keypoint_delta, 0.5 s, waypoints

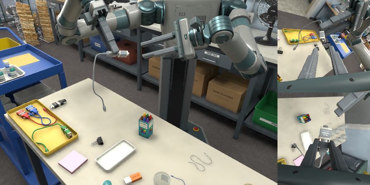R -90 318 768, 43 76 -49, 32 -63 -70, 30. L 24 315 772, -91 35 21, -12 -74 67, 32. Camera 680, 0 54 84, 100 0 0

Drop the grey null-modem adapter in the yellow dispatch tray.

R373507483487490476454531511 L599481502495471527504529474
